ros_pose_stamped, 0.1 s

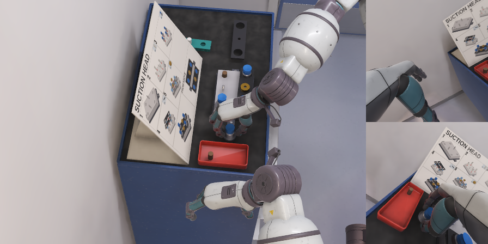R 664 -219 991, 4 0 -100, 100 -3 4, 31, tips 22 32 153, 34 83 155, 9 83 154. L 683 123 1140, 0 0 -100, -100 0 0, 119, tips 22 14 152, 30 -130 154, 6 -130 154. Base. Camera 709 729 2489, 6 -54 -84, -100 -8 -2
right_pose: {position: {x: 0.6636, y: -0.2191, z: 0.9911}, orientation: {x: 0.719, y: 0.695, z: 0.012, w: 0.013}}
right_gripper: {position: 0.0305}
right_thumb: {thumb_x: 0.0215, thumb_y: 0.0322, thumb_z: 0.1530}
right_index: {index_x: 0.0339, index_y: 0.0832, index_z: 0.1547}
right_middle: {middle_x: 0.0089, middle_y: 0.0830, middle_z: 0.1542}
left_pose: {position: {x: 0.6827, y: 0.1235, z: 1.1399}, orientation: {x: 0.707, y: -0.707, z: 0.000, w: 0.000}}
left_gripper: {position: 0.1190}
left_thumb: {thumb_x: 0.0215, thumb_y: 0.0136, thumb_z: 0.1519}
left_index: {index_x: 0.0299, index_y: -0.1296, index_z: 0.1536}
left_middle: {middle_x: 0.0058, middle_y: -0.1301, middle_z: 0.1545}
base: {forward: 0.0000, left: 0.0000, turn_left: 0.000}

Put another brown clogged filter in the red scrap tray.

right_pose: {position: {x: 0.6636, y: -0.2191, z: 0.9946}, orientation: {x: 0.719, y: 0.695, z: 0.012, w: 0.013}}
right_gripper: {position: 0.0322}
right_thumb: {thumb_x: 0.0217, thumb_y: 0.0316, thumb_z: 0.1529}
right_index: {index_x: 0.0339, index_y: 0.0848, index_z: 0.1547}
right_middle: {middle_x: 0.0088, middle_y: 0.0835, middle_z: 0.1542}
left_pose: {position: {x: 0.6826, y: 0.1236, z: 1.1400}, orientation: {x: 0.707, y: -0.707, z: 0.000, w: 0.000}}
base: {forward: 0.0000, left: 0.0002, turn_left: 0.000}
